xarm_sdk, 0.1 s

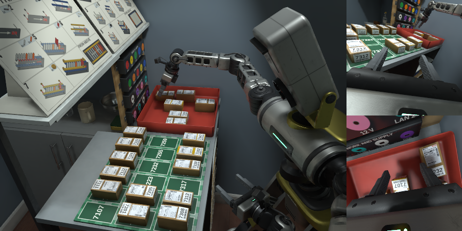R 331 -709 104, 38 -20 -91, -47 -88 0, 72. L 244 -37 79, 33 -94 0, -94 -33 0, 76. Base. Camera 546 568 783, -17 -82 -54, -97 23 -5
right.set_servo_cartesian([331.3, -708.7, 103.5, -180.0, -25.1, -27.8])
right.set_gripper_position(557)
left.set_servo_cartesian([243.6, -36.6, 79.0, 93.8, -89.9, 15.6])
left.set_gripper_position(586)
base.move(0.0, 0.0, 0.0)

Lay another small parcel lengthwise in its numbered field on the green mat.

right.set_servo_cartesian([321.0, -696.8, 103.5, -180.0, -25.1, -27.8])
